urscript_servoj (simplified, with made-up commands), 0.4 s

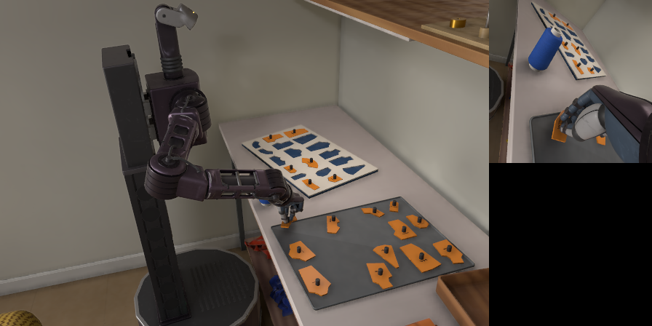R joints 93 118 -112 120 109 -47 -54, 261 -390 45, 0 0 -100, 76 66 0, 3, tips 12 32 104, 20 46 106, 5 48 105, -8 34 52, -17 33 47. Torso joints 569. Base. Camera -91 -1298 782, 22 84 -49, 95 -30 -8
servoj([1.6258, 2.0682, -1.9634, 2.0861, 1.8994, -0.8232, -0.9355])
rq_move(246)
set_thumb([0.012, 0.032, 0.104])
set_index([0.020, 0.046, 0.106])
set_middle([0.005, 0.048, 0.105])
set_ring([-0.008, 0.034, 0.052])
set_little([-0.017, 0.033, 0.047])
set_torso([0.569])
set_base([0.000, 0.000, 0.0000])

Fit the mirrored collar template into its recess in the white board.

servoj([1.6398, 1.9267, -1.8653, 2.1876, 1.8321, -0.8665, -0.7257])
rq_move(255)
set_thumb([0.013, 0.040, 0.102])
set_index([0.019, 0.042, 0.105])
set_middle([0.005, 0.044, 0.104])
set_ring([-0.008, 0.035, 0.049])
set_little([-0.018, 0.033, 0.045])
